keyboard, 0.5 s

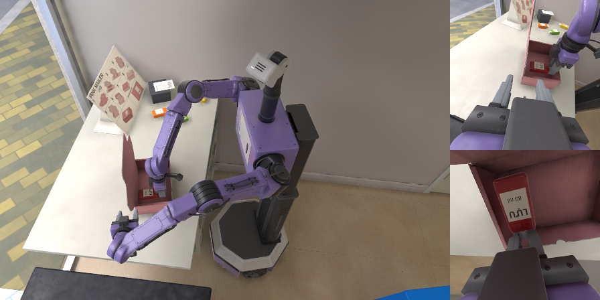R -223 1306 757, 1 100 0, -15 0 99, 20. L -323 1190 586, -13 50 86, 99 0 15, 50. Base. Camera 1394, 4 79 61, 100 -5 0

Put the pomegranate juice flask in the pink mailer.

R> f54 s3 x8
